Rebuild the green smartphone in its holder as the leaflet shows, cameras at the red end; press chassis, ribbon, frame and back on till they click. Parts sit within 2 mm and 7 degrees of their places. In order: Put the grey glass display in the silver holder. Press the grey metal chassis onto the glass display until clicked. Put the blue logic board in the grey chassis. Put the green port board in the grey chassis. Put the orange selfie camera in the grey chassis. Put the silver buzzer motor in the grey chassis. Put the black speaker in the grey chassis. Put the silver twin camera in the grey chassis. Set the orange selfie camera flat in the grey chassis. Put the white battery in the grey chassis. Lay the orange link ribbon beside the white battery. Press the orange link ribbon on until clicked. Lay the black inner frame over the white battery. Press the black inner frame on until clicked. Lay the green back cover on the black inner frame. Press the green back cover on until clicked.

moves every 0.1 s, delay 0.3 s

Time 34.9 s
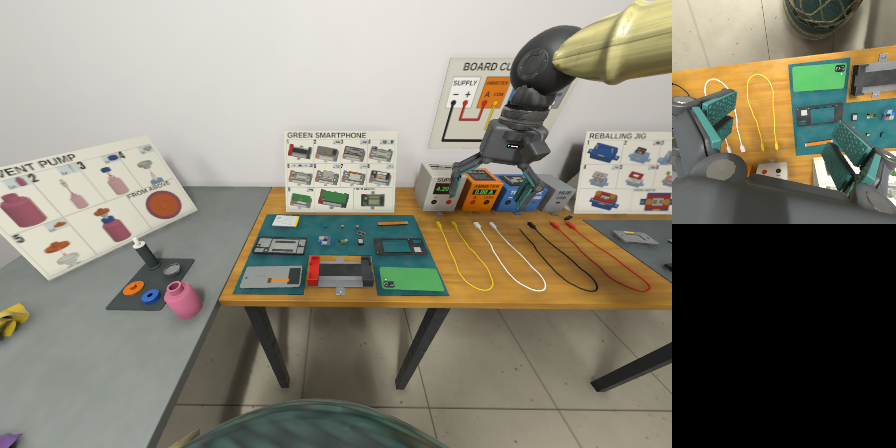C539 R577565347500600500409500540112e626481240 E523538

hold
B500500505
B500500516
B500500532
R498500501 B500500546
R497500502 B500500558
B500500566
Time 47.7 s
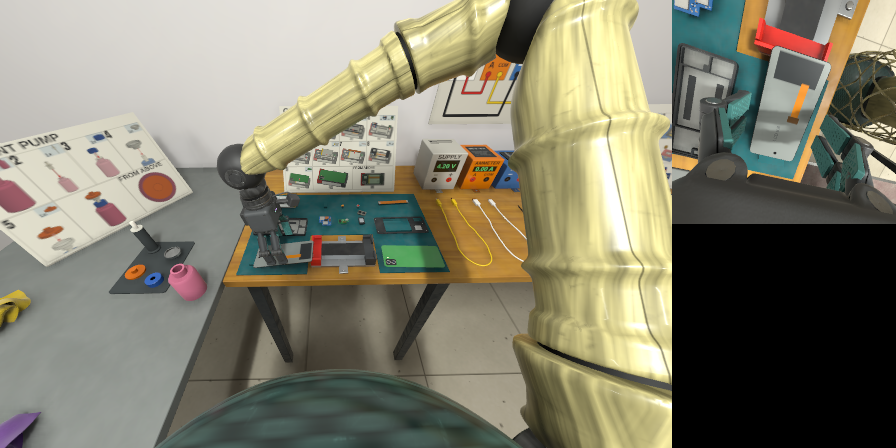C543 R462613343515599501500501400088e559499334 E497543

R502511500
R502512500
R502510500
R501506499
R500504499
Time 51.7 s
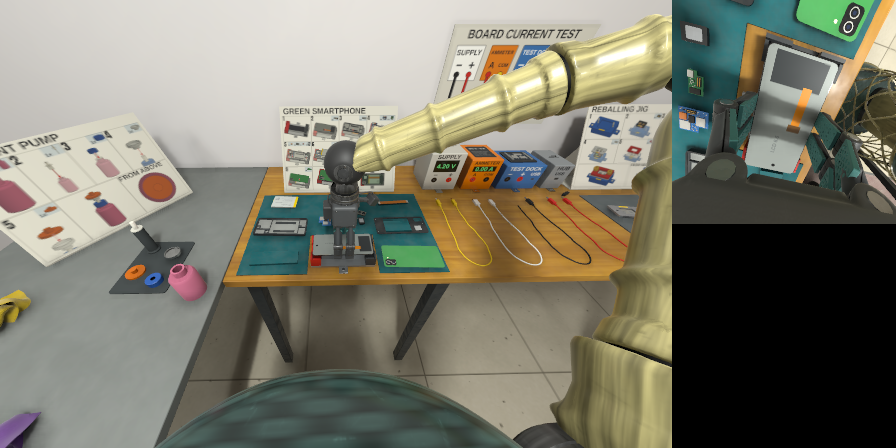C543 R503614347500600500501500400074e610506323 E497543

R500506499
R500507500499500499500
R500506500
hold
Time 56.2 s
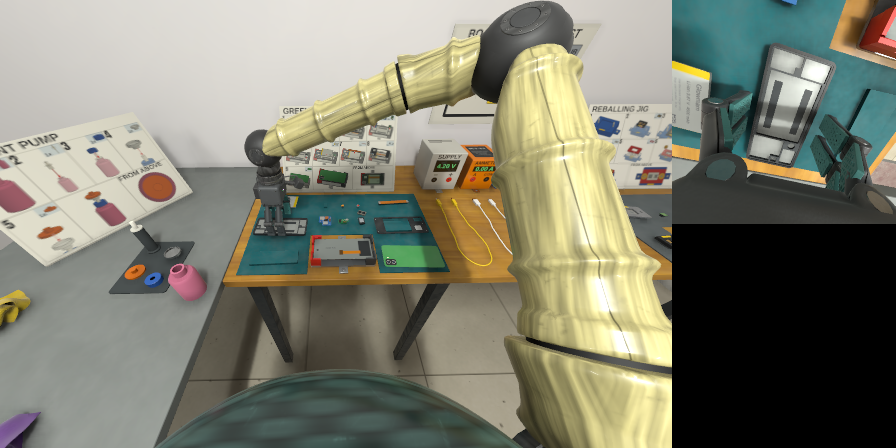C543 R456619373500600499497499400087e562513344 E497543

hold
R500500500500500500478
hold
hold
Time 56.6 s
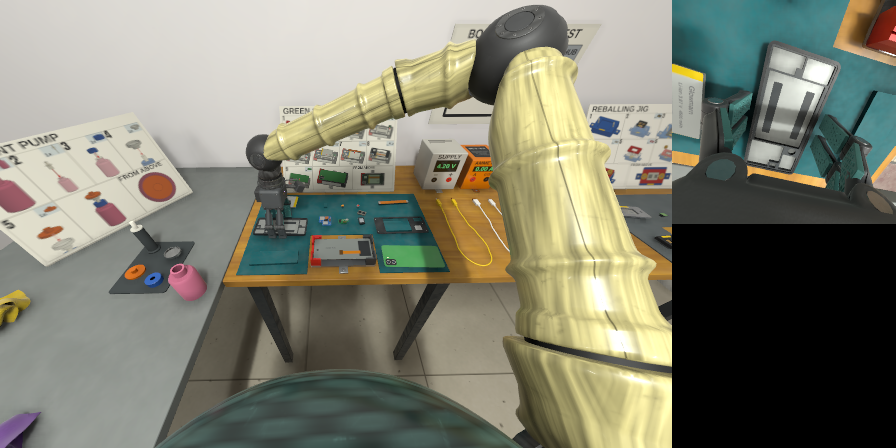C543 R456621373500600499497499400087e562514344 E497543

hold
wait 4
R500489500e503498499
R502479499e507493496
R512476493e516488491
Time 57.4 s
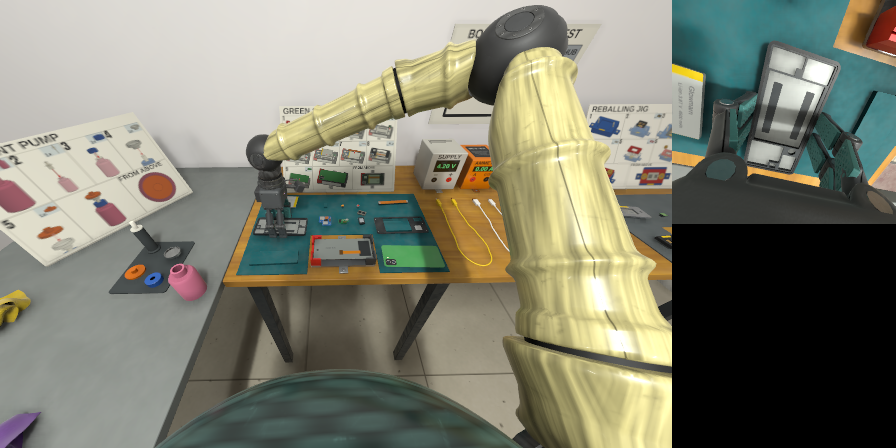C543 R456621373500600499497499400074e562514344 E497543

R523480486500499500500e526486488
R536488481e536487486
R544495477e542490485
R547499475e545493484
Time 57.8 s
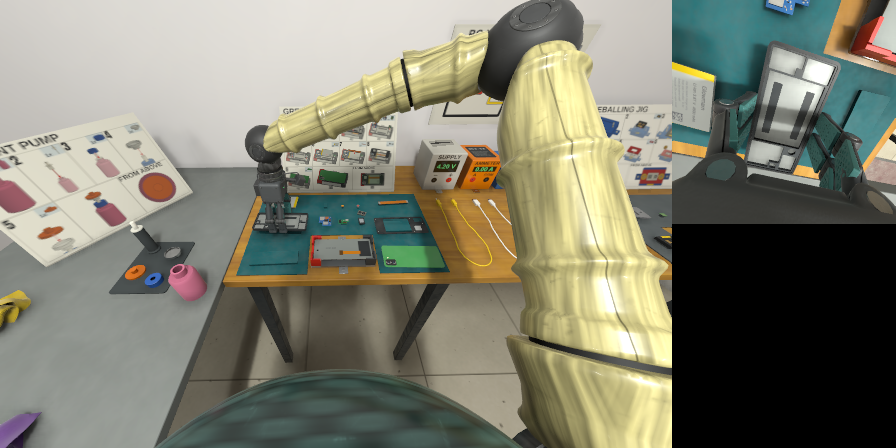C543 R458615372500600500497500400074e566511342 E497543

R547500475e545495483
R547500475499499499500e545495481
R547500475e544497480
R544500477e542499480
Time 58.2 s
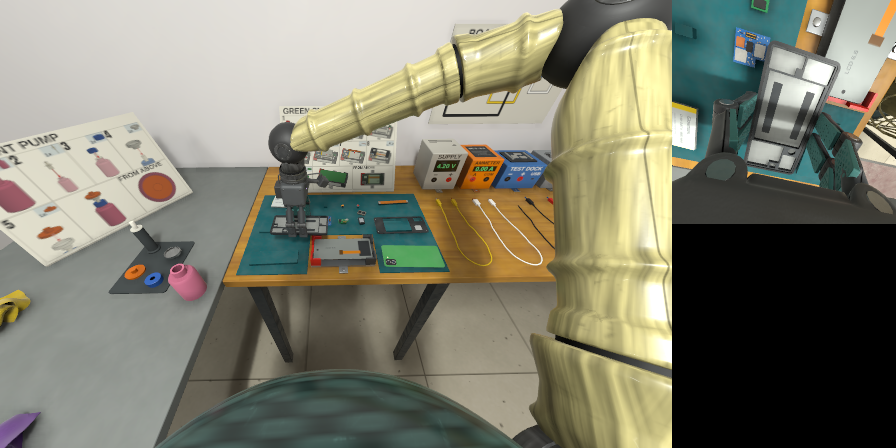C543 R475611362499600500498500400074e583506335 E497543

R538502480500499499500e536501482
R527503486
R516505491
R507505496
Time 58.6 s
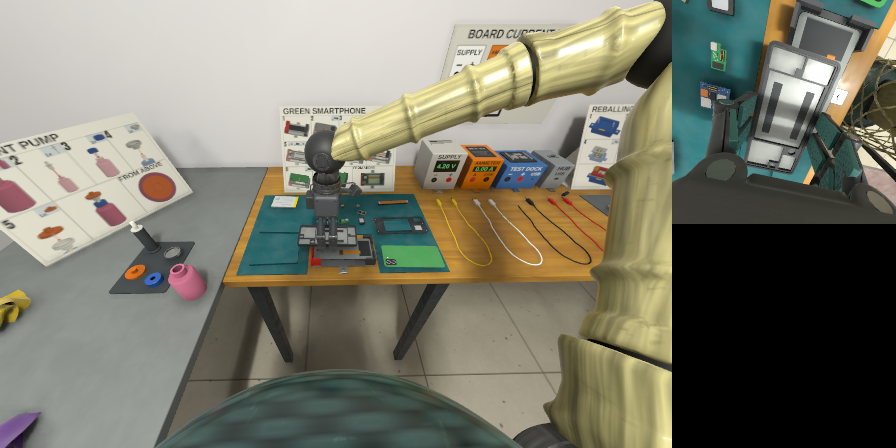C543 R495611352499600500499500400074e603505327 E497543

R502504499
hold
hold
hold
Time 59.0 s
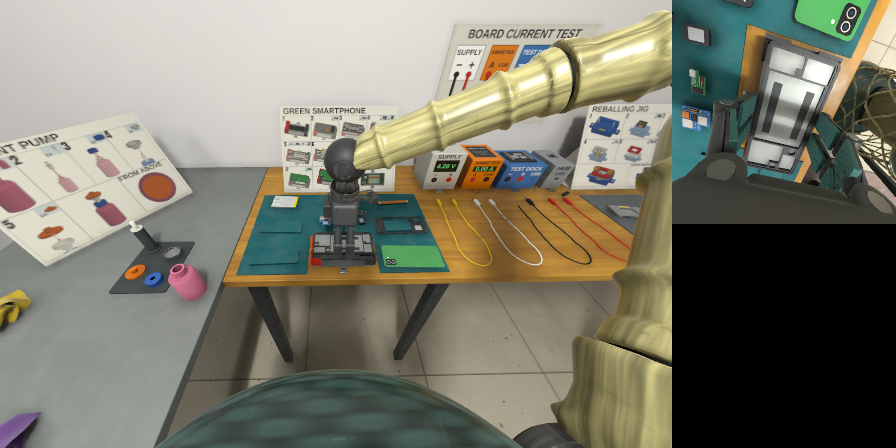C543 R504613347500600500500500400074e610506322 E497543

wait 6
R499504500499500500500
R499509500499499500500
R499510500
R499509500499499501500
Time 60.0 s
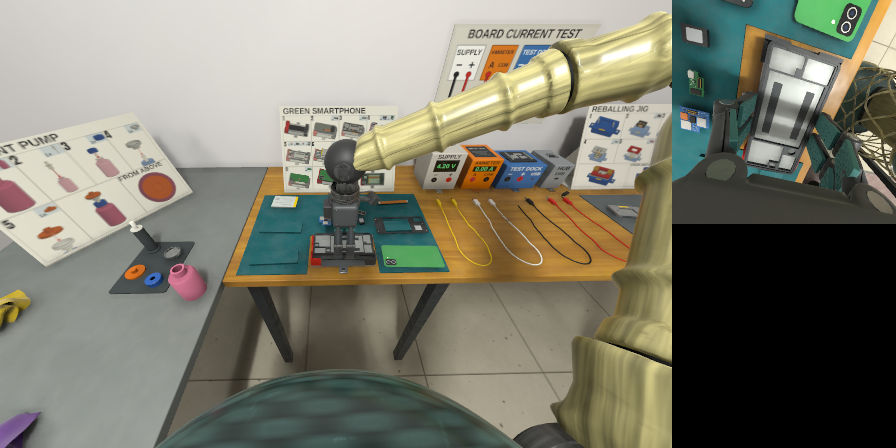C543 R504614347500600500500500400074e610506323 E497543

R500507500
R500507500
R499509500500500500500e499506505
R500511500
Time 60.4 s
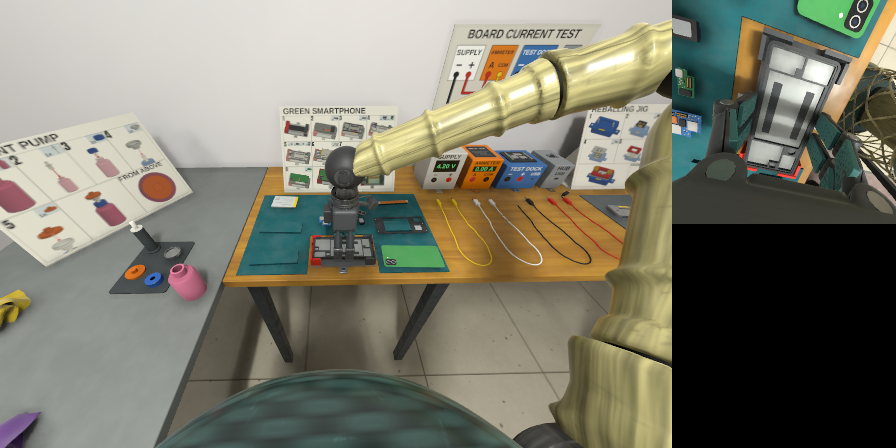C543 R503618347499600498501498400074e609508325 E497543

R500513500
R500513500
hold
hold
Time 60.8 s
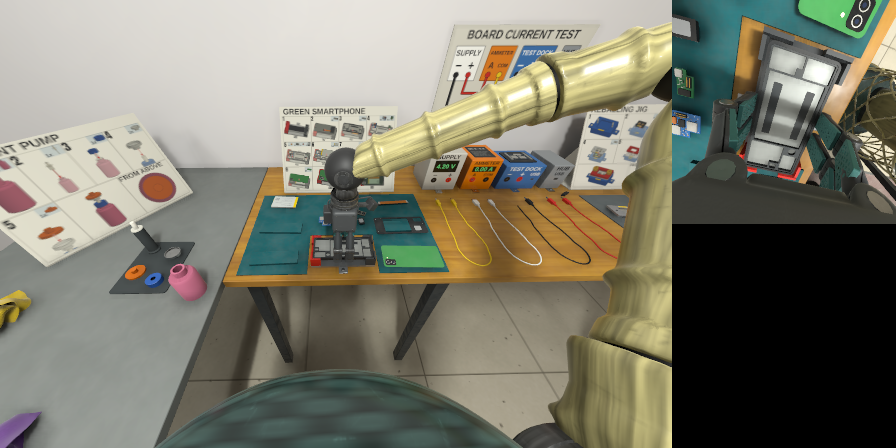C543 R503618347499600499501499400074e609509326 E497543

hold
hold
hold
R500506500
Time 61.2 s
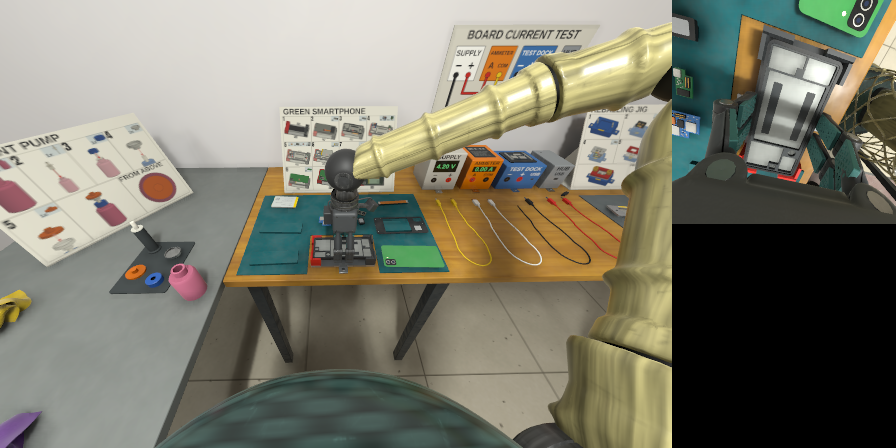C543 R503619348499600499501499400075e609509326 E497543

R500502500
R500500500
R500499500499500500512
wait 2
R500499500
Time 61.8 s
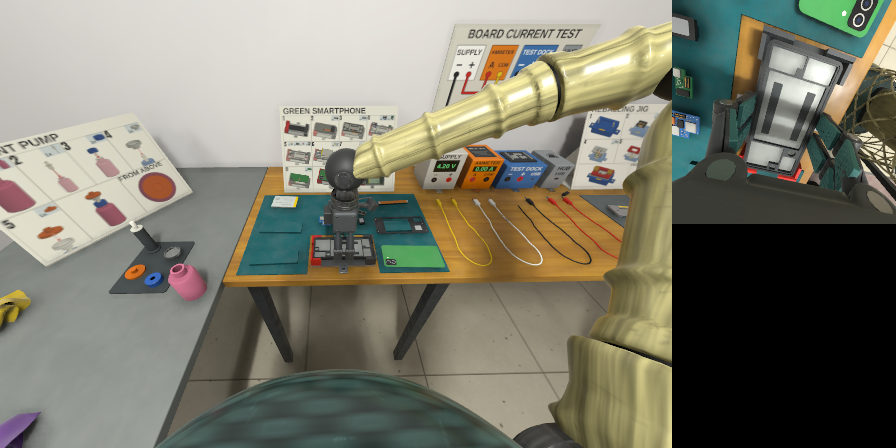C543 R503619347499600499501499400075e609508325 E497543

hold
hold
hold
R499491500
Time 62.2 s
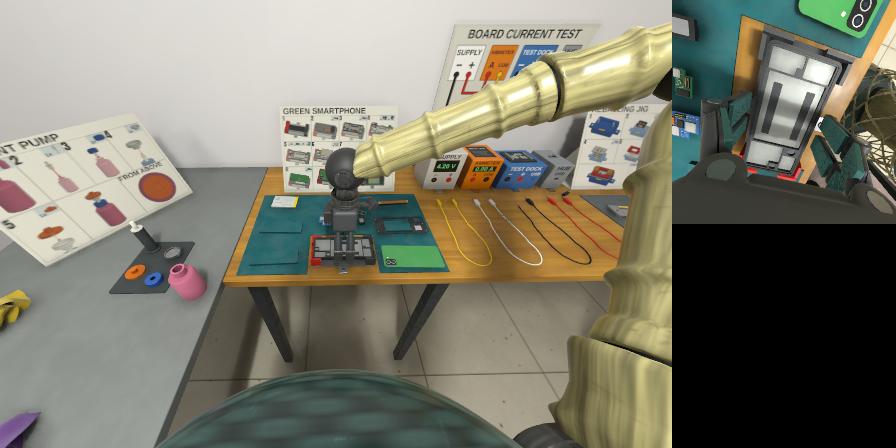C543 R503618347499600498501498400087e609508325 E497543

R499482500501500500500e503494493
R500481499e504494492
R500485499e502495494
R499491500e500496497
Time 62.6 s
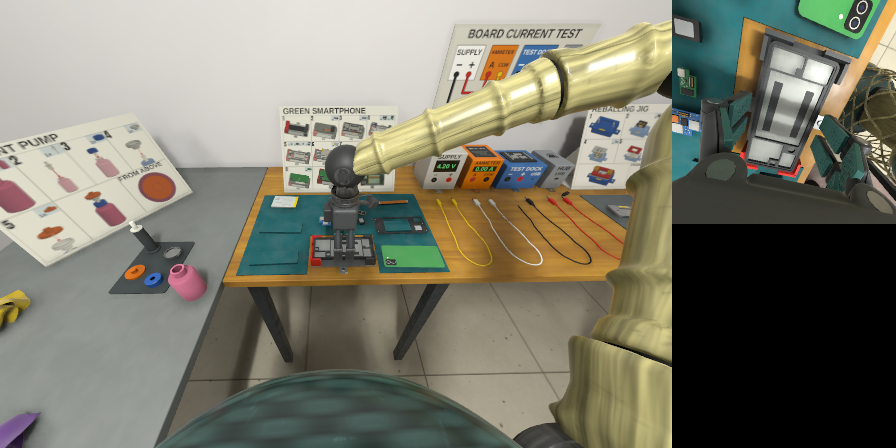C543 R503616347499600498501498400087e610508324 E497543

R499495500501500499500e499498499
R499498500e499499500
R500499500500500500500
hold
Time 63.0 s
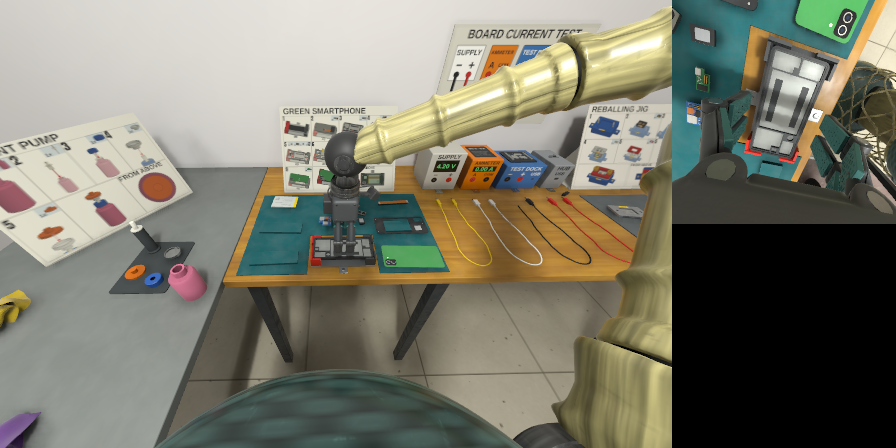C543 R503610347499600499501499400087e611505322 E497543

hold
hold
hold
hold
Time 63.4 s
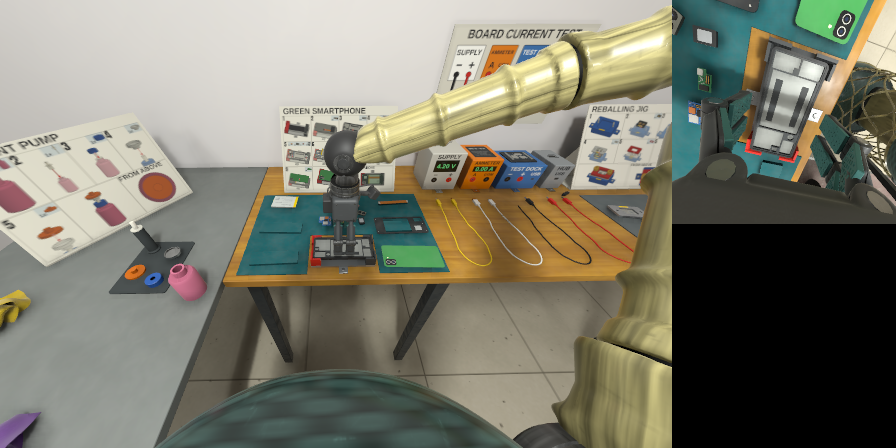C543 R503610347500600500501500400087e611505322 E497543

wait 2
R497501508500500500497
R495501518500500500488
R492502530
R490503539500500500490e487510515
R489504544e485513518
R489504545500500500492e484511517
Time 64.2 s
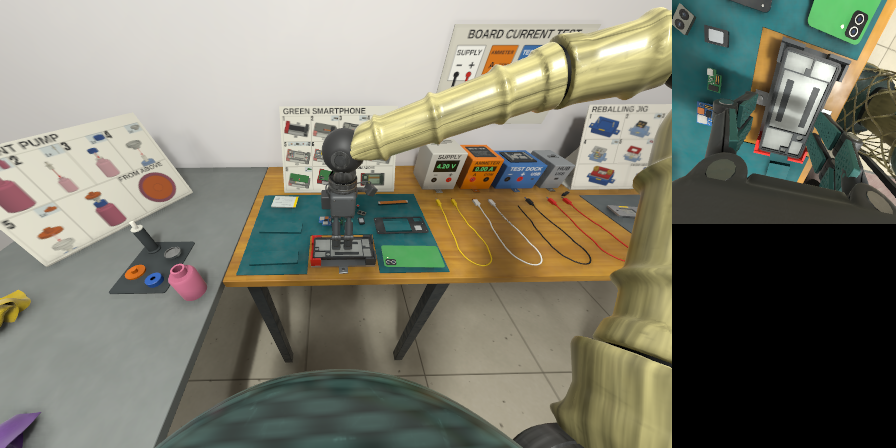C543 R502610353500600500501500400075e610506323 E497543

R490504540e484509515
R492505532e487509512
R495506522e491507508
R497506512e495505505
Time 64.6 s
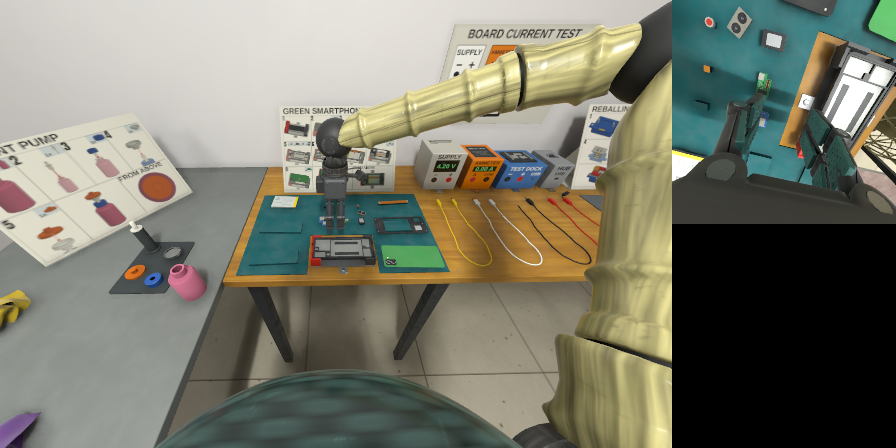C543 R498612371500600498501498400058e603510330 E497543

R499505505
R500503501
R500502499501500500500
hold
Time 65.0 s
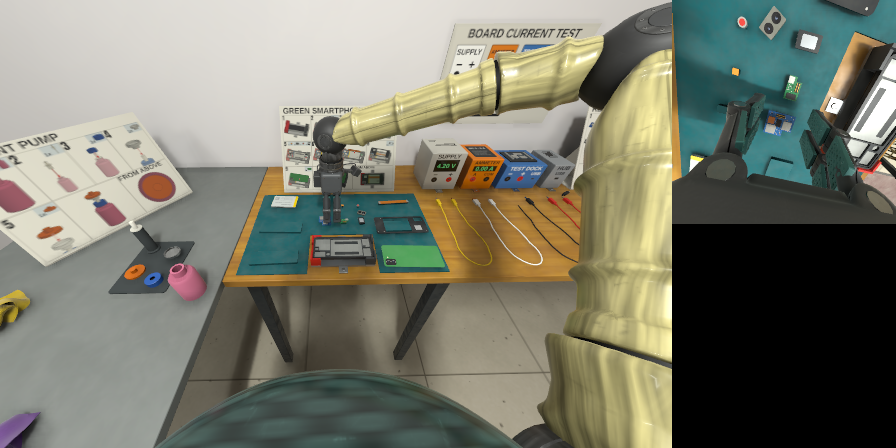C543 R496614380500600499501499400058e598514334 E497543

hold
hold
hold
hold
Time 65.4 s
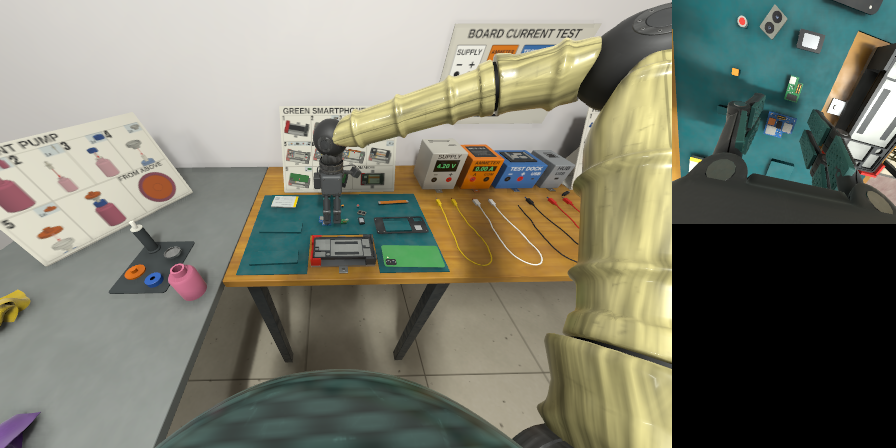C543 R496615380500600500501500400058e598514335 E497543

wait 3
R499505500
R499511500
R500513500
R500511500
R500507499
R500504499
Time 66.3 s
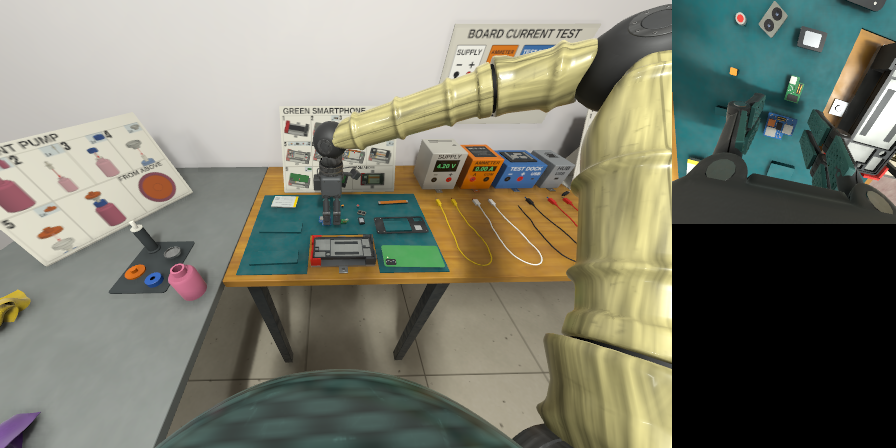C543 R496617380500600500501500400058e598514335 E497543

R500502500
hold
R499500500500500500481
hold
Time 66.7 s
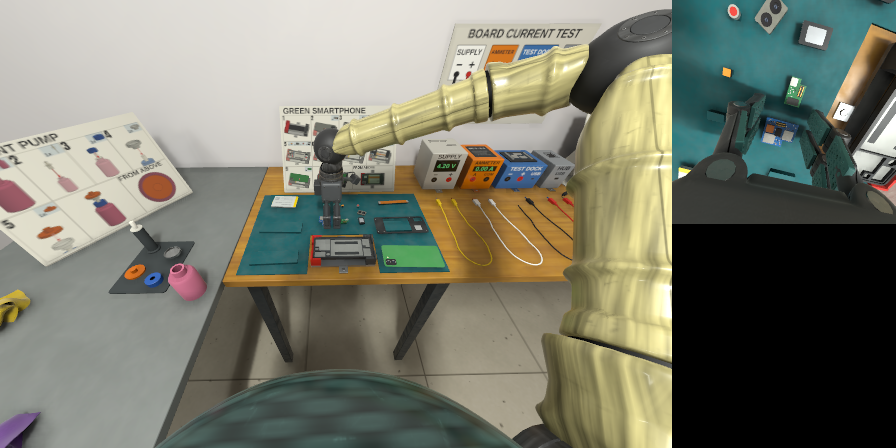C543 R496620379500600500501500400058e597515336 E497543

hold
hold
hold
R500500500500500500495
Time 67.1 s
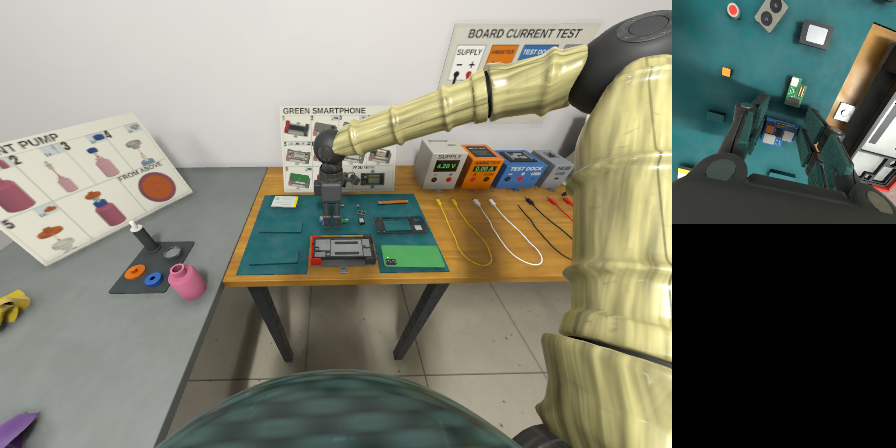C543 R496621380500600500501500400042e597515336 E497543

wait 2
R500490500e503498498
R500480497e505494495
R500475487e506488490
R499478475e507485487
R499487461e507485486
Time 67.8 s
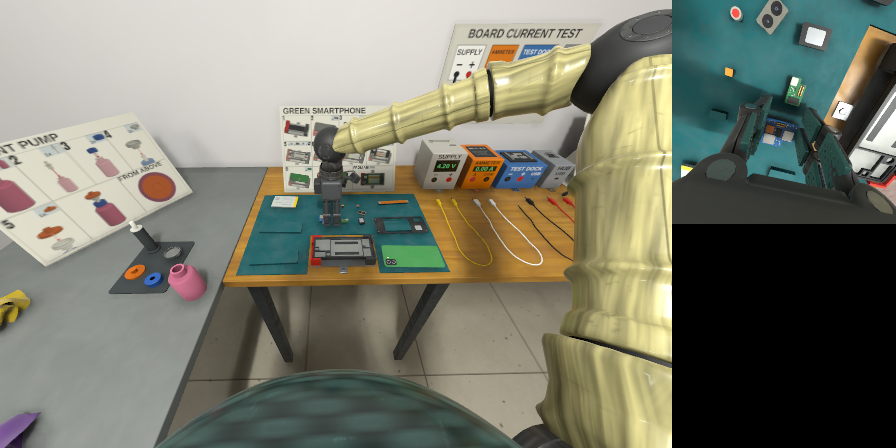C543 R496618379500600500501500400042e598515336 E497543

R499496452e507487488
R499500452e505489489
R499501458e503491491
R499504470e502495496
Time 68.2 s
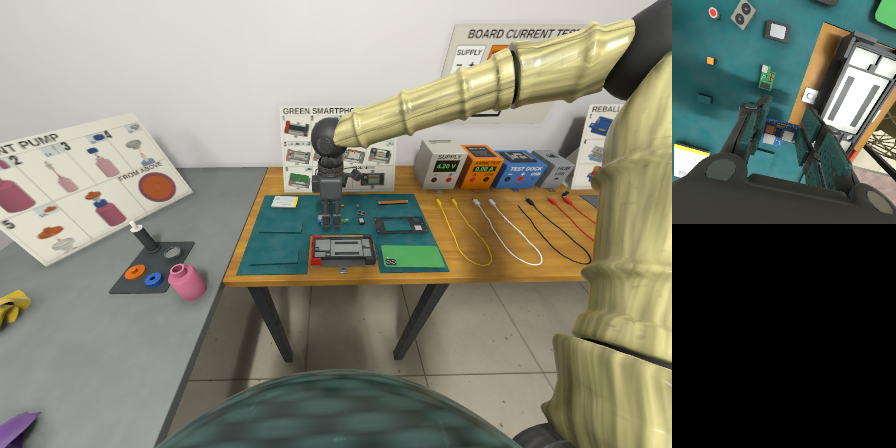C543 R495611367500600500501500400042e601509331 E497543

R500505483
R500506492
R499504498
R499502500
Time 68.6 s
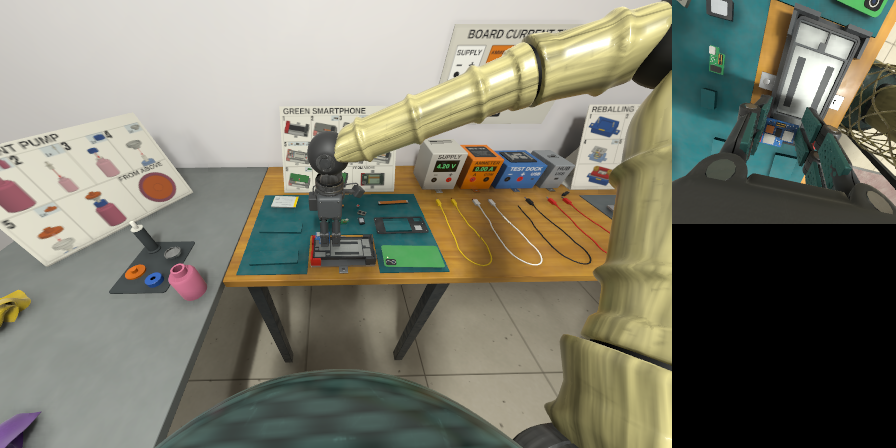C543 R495612351500600500501500400042e602505327 E497543

hold
hold
hold
hold
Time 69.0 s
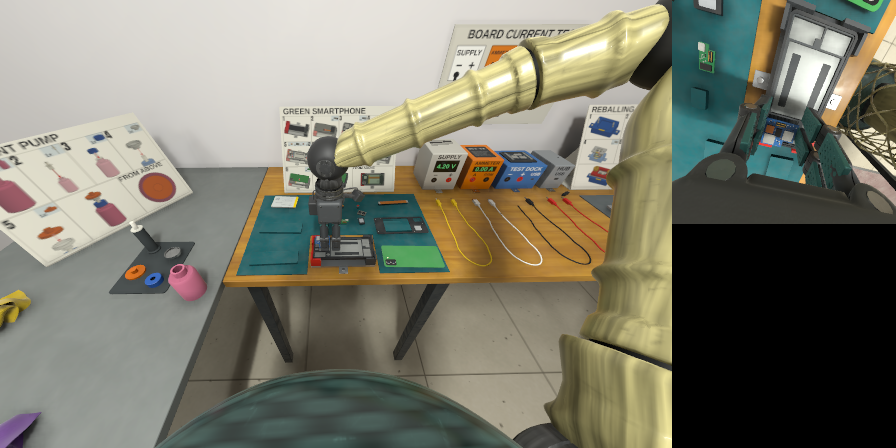C543 R495614350500600500501500400042e602505327 E497543

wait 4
R500502500
R500504500
R500504499
R499502499
R499501500
hold
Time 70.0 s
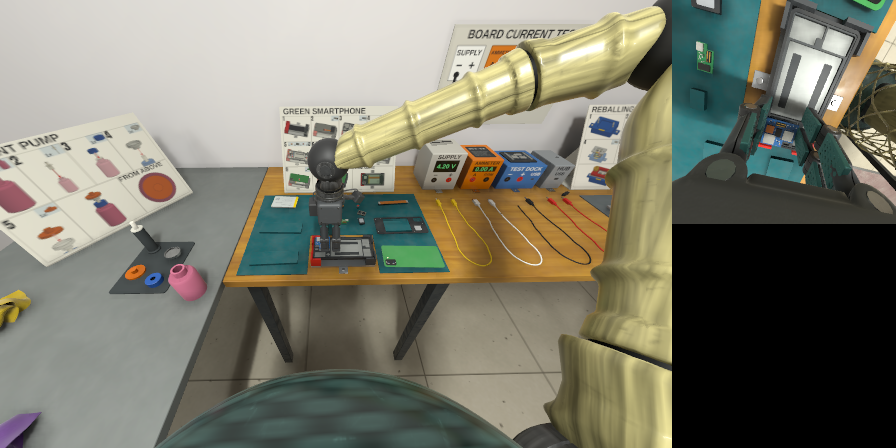C543 R495615350500600500501500400042e601506328 E497543

hold
hold
R500500499
hold
hold
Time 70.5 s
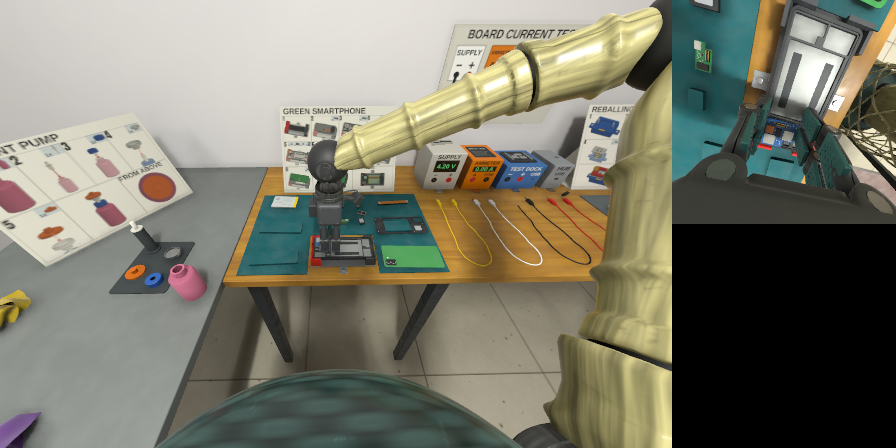C543 R495615350500600500501500400042e601506328 E497543

hold
hold
R500500500500500500510
R500500500500500500507
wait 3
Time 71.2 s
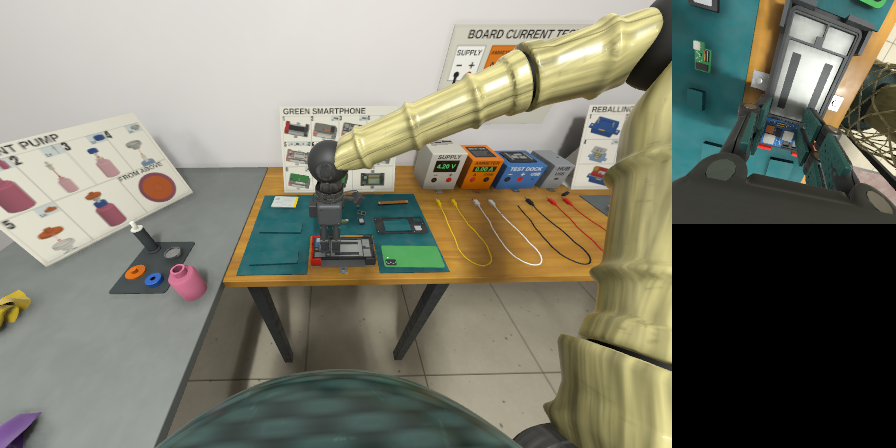C543 R495615350500600500501500400048e601506328 E497543

hold
R501493502500496500500
R502487506500490500500
R504488513500479500500e512511502
R507493519500468500500e515520506
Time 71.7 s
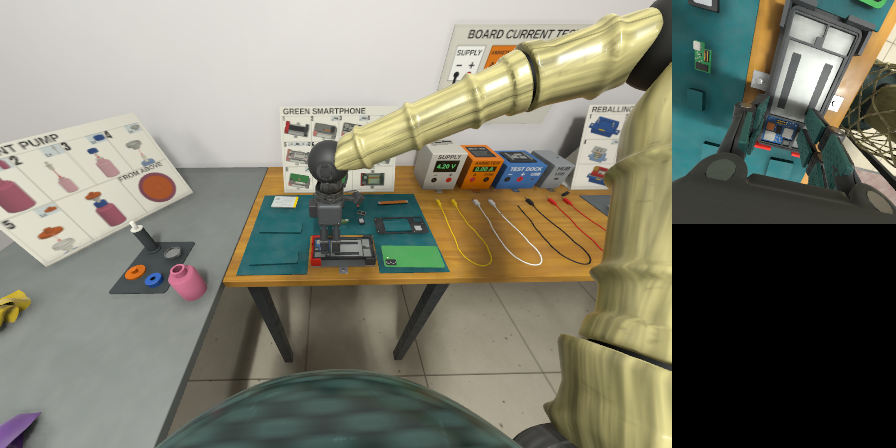C543 R495615350500600500501500400049e601506328 E497543

R509498523500461500500e515523508
R509498524500459500497e514523508
R508500523500458500500e512522508
R508501524501458500500e511521507
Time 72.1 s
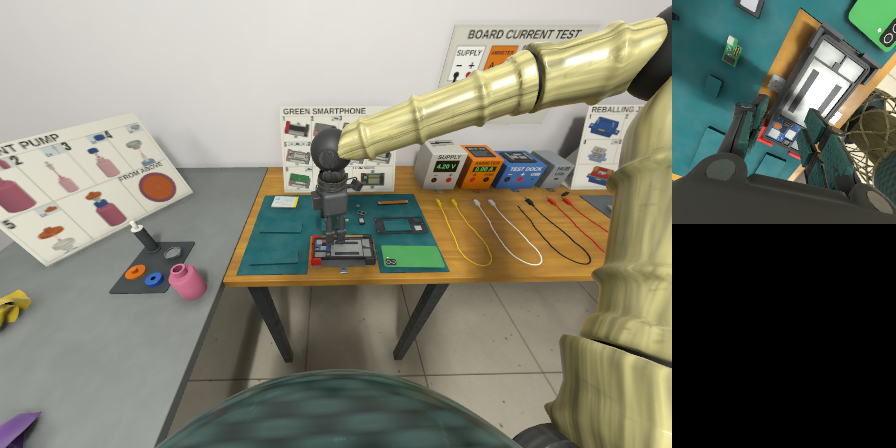C543 R497611355500600499531499405049e606510328 E497543

R509501524501458500500e510520506
R509500523501459500500e509519505
R508503521500464500500e507518505
R506506517500470500500e504515505
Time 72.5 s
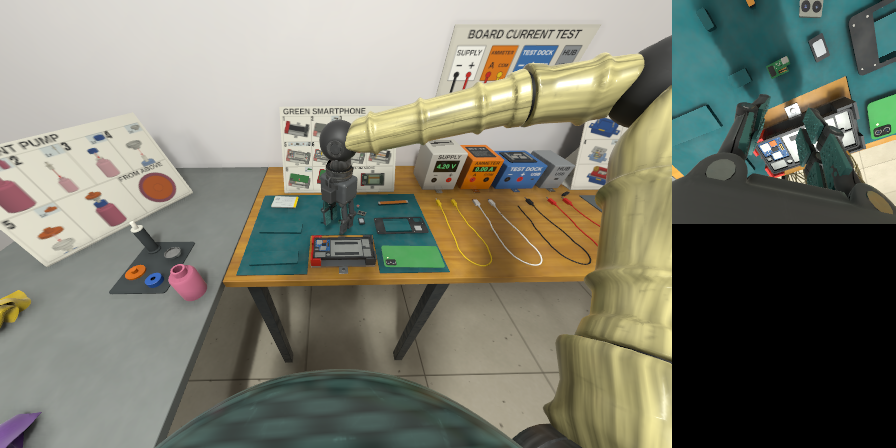C543 R501611366500600499581500441046e611520332 E497543

R504508511501480500500e502511504
R502508505501490500500e501507503
R500506501
R499504501
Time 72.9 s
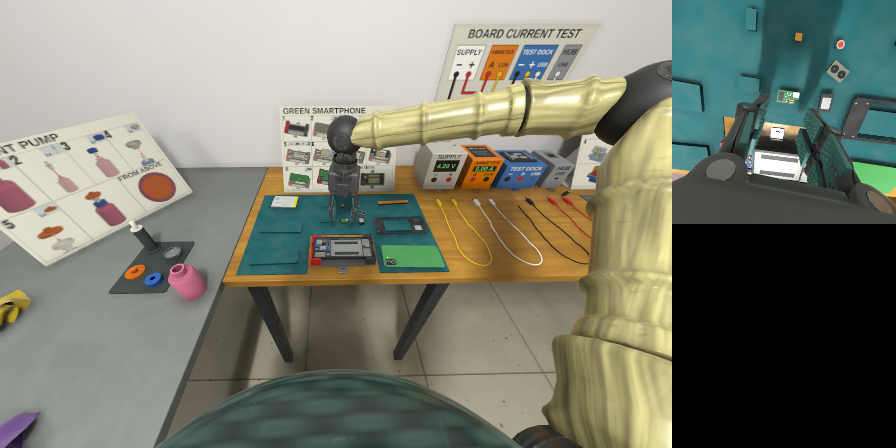C543 R505612374500600499600500492046e614528334 E497543

R500502500500500500500
R500500500
hold
hold
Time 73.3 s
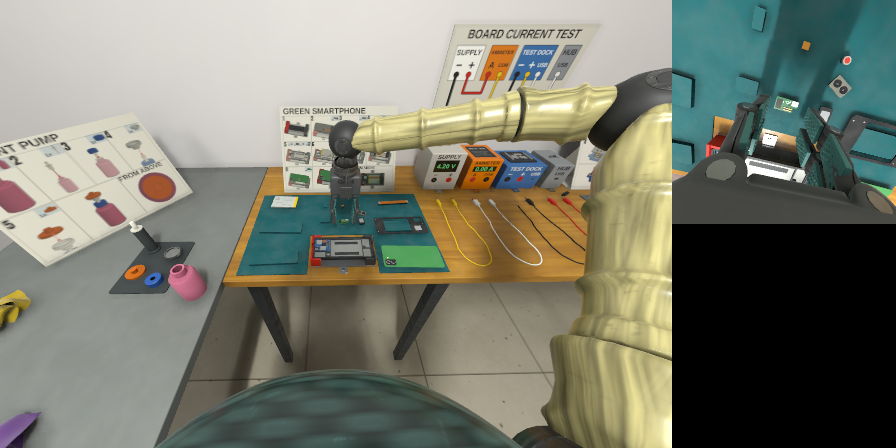C543 R505615376500600500600500501046e615530335 E497543

hold
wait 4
R500506499
R500512499
R500513500
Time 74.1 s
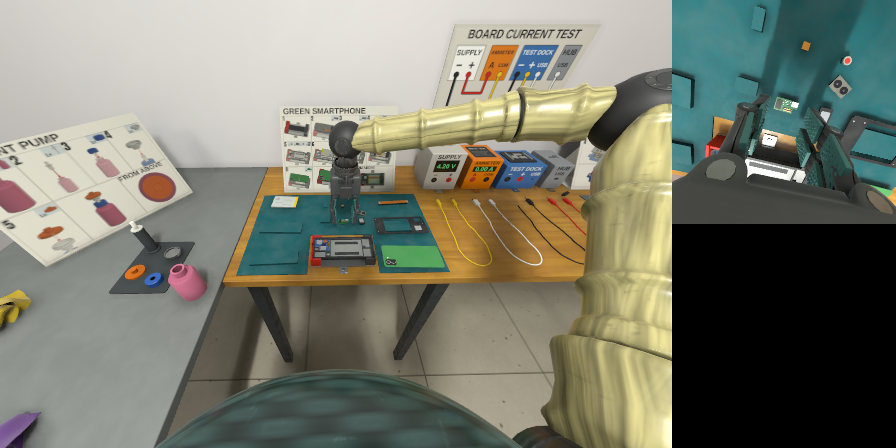C543 R505615376500600500600500501046e615530335 E497543

R499510500
R499507499
R499504499
R500501500
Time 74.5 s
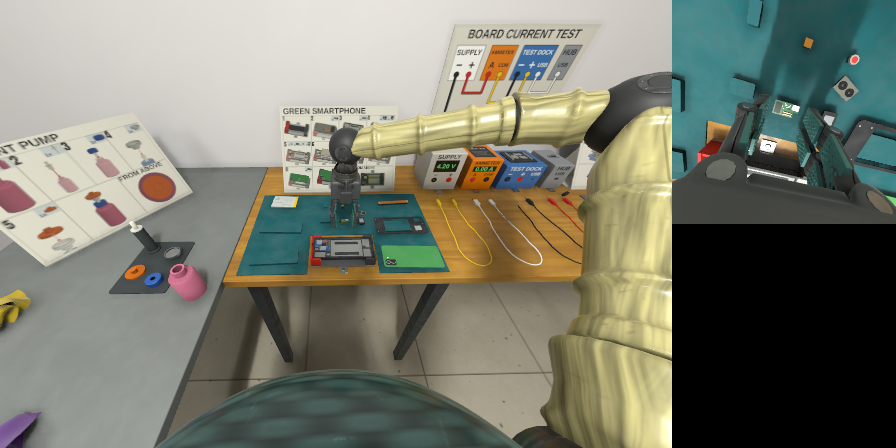C543 R505619376500600499600500501046e614531336 E497543

R500500500
R500500500500500500482
hold
hold
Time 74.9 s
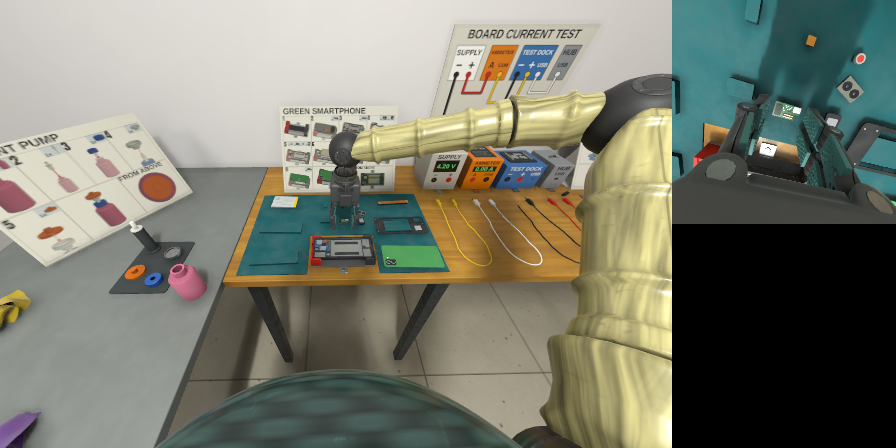C543 R505621376500600499600500501046e614532336 E497543

hold
hold
R500499500500500500494
hold
hold
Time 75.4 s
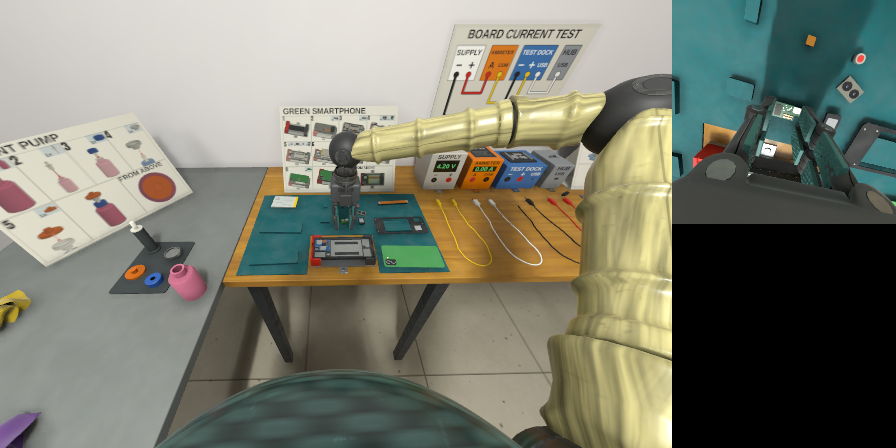C543 R505621376500600499600500501032e614532336 E497543

R499500500
hold
hold
hold
R499500499
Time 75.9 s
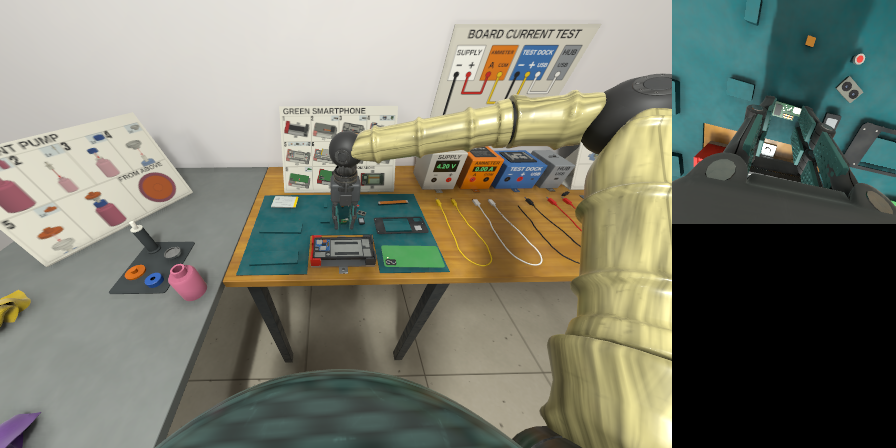C543 R505621376500600499600500501032e614532336 E497543

Re500503501
hold
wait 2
R500489500
R500479499500502500500
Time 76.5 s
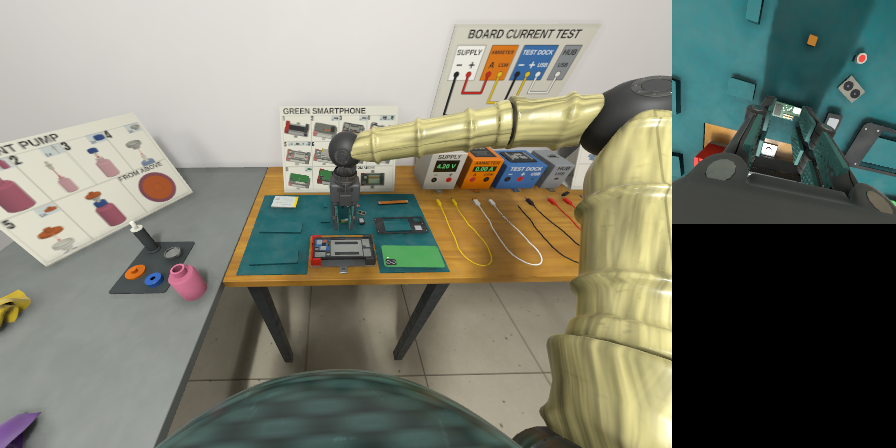C543 R505621376500600499600500501032e614532336 E497543

R502474494500510500500e504487491
R505476489500520499500e506485489
R509484483500532499500e509483486
R511493477500541500500e510482484
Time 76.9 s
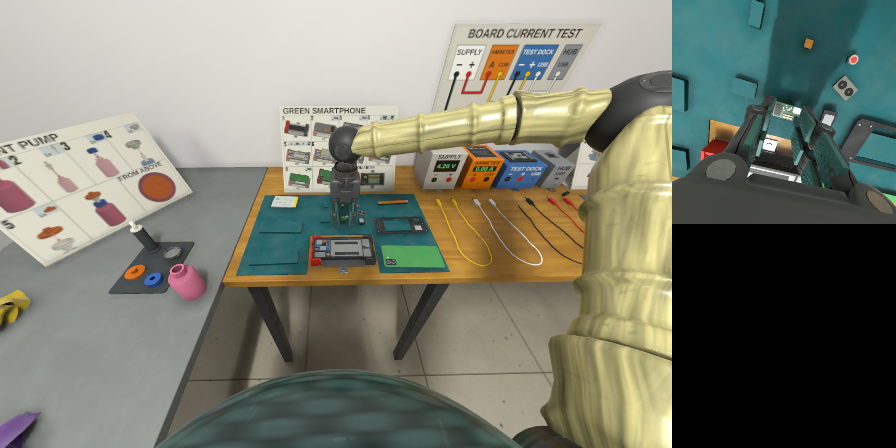C543 R505616376499600500600501500032e614530335 E497543

R511498475500545500500e510483484
R511499475499545500500e509483484
R511500476499545500500e508483483
R512500476499545500500e508484483
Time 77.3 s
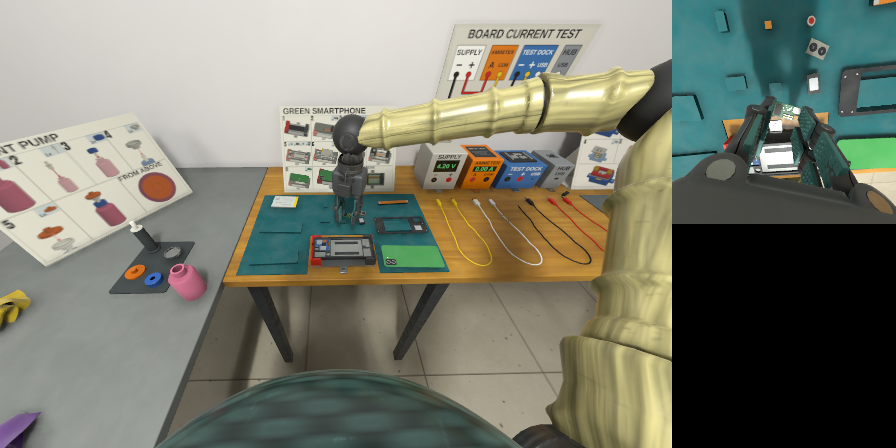C543 R508609369500600500590500457032e618523329 E497543

R511502477499543500500e507485484
R509504480500538500500e504488487
R506506486500526499500
R503507492499515499500
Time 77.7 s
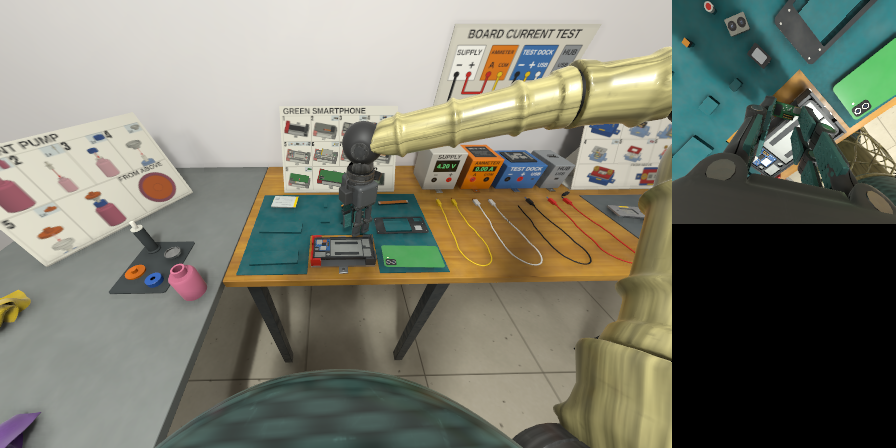C543 R513609358500600500542500409032e622516322 E497543

R501507496499507500500
R500505499
R500502500
hold
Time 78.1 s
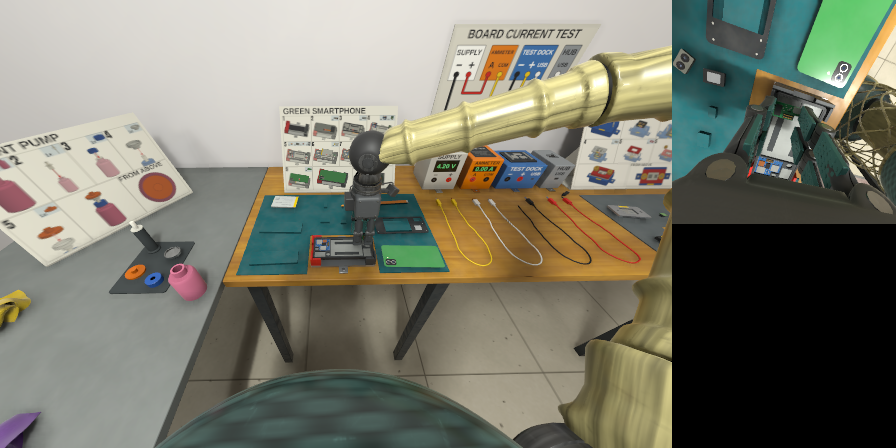C543 R516612352500600500502500400032e623512318 E497543

hold
R500500500
hold
hold
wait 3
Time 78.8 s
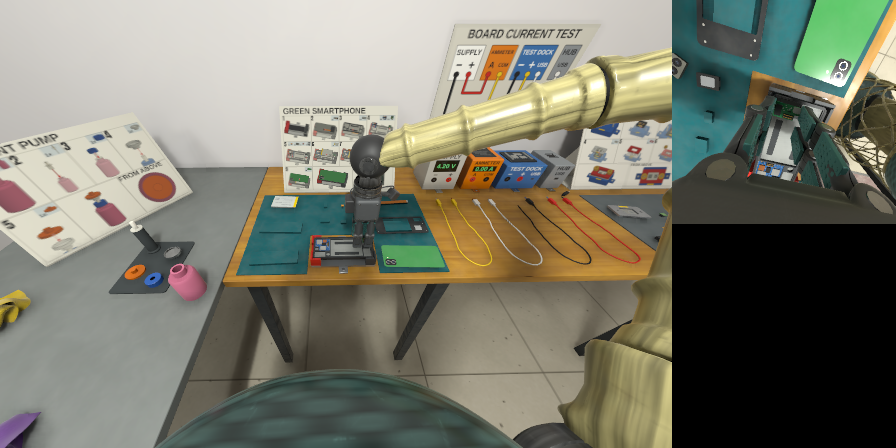C543 R516613351500600499500499400032e623512318 E497543

R500501500
R500503500
R500503500
R500502500
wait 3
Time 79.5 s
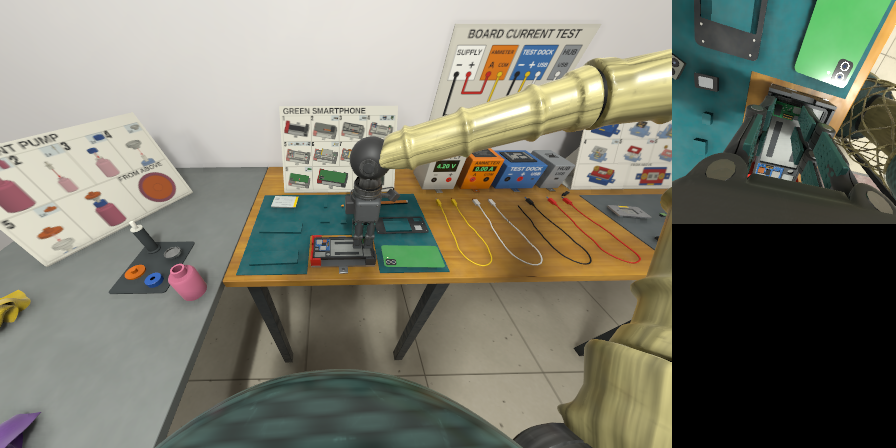C543 R516614351500600499500499400032e623512318 E497543

R499500500500500500510
R499500500500500500507
hold
hold
hold
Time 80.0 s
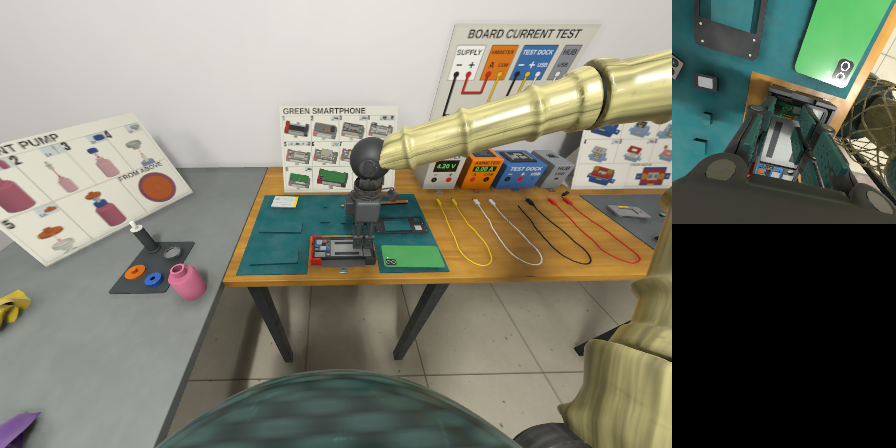C543 R516615351500600499500499400036e623512318 E497543

hold
R499495507
R498490516
R495492529e493503508
R493497541500500500497e487507515
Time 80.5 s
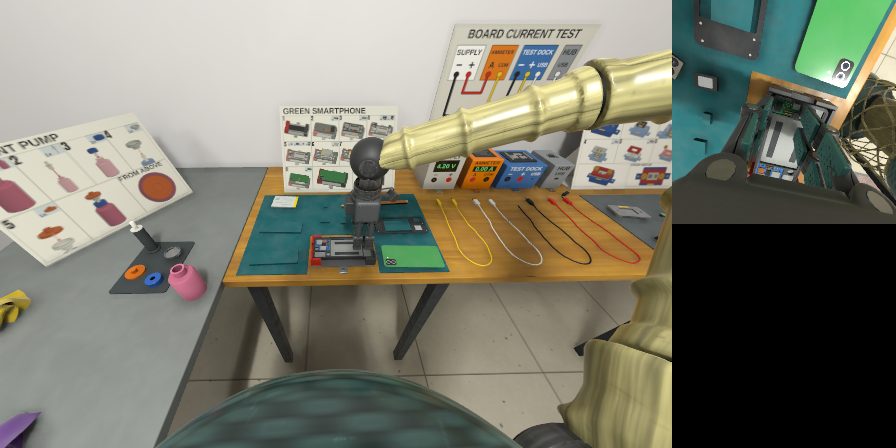C543 R516614352500600499501499400039e623512318 E497543

R492500549e483508518
R492500551e482508518
R492500550e481508518
R492500550e480509518
